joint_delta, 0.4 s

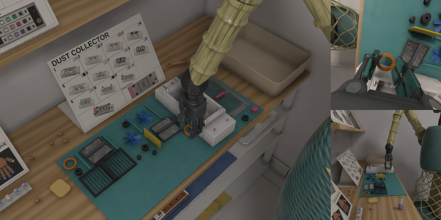R joints 141 -8 18 123 -18 -18 132, 576 -40 92, 1 0 -100, 100 -9 1, 43. Torso joints 643. Base. Camera 82 604 1124, 45 -47 -76, -73 -69 0

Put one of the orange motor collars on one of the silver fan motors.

R529555478502483457466490 T499 B500500500
